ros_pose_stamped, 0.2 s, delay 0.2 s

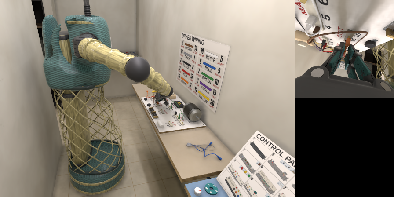R 569 -82 920, -19 75 -64, -97 -25 0, 12. Base. Camera 441 -1426 1589, 3 89 -45, 100 -2 3
pose: {position: {x: 0.5693, y: -0.0816, z: 0.9195}, orientation: {x: -0.716, y: 0.553, z: 0.336, w: 0.261}}
gripper: {position: 0.0119}
base: {forward: 0.0000, left: 0.0000, turn_left: 0.000}

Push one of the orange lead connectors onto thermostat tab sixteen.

pose: {position: {x: 0.5715, y: -0.0911, z: 0.9191}, orientation: {x: -0.716, y: 0.555, z: 0.335, w: 0.259}}
gripper: {position: 0.0095}
